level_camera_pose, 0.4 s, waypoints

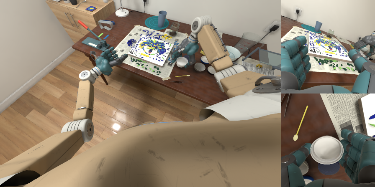R 324 552 561, 0 100 1, -61 -1 79, 73, tips 0 -56 180, 43 43 184, 14 43 184, -14 43 184, -43 43 184. L -159 487 550, 67 -1 74, 68 -41 -61, 112, tips 0 71 180, 43 -67 184, 14 -67 184, -14 -67 184, -43 -67 184. Camera 612, 0 90 44, 100 0 0
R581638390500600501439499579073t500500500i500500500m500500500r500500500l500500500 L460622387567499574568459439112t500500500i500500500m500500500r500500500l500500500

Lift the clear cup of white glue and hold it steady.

R575630393498600501449498586058t500507499i500497500m500497500r500497499l500497500 Lr500499500
